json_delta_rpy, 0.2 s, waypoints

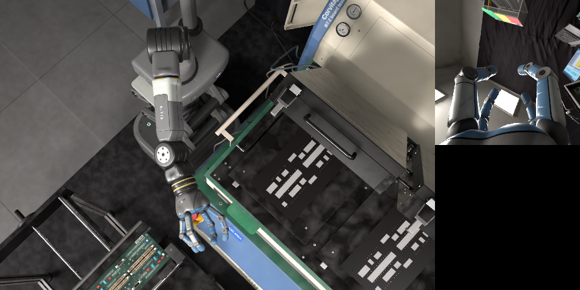R 530 -369 654, 91 -41 -7, 39 79 48, 65, tips 0 -32 123, 32 0 123, 0 47 123, -32 0 123. Camera 583 -391 1658, -19 20 -96, 73 69 0

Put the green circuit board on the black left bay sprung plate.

{"arm": {"position": {"x": -7.9, "y": -25.1, "z": -36.0}, "rotation": {"roll": 7.0, "pitch": 2.3, "yaw": -5.4}, "grip": 0.43, "thumb": {"thumb_x": 0.0, "thumb_y": 0.1, "thumb_z": 0.0}, "index": {"index_x": 0.1, "index_y": 0.0, "index_z": -0.2}, "middle": {"middle_x": 0.0, "middle_y": -12.0, "middle_z": 0.0}, "ring": {"ring_x": -0.1, "ring_y": 0.0, "ring_z": -0.2}}}
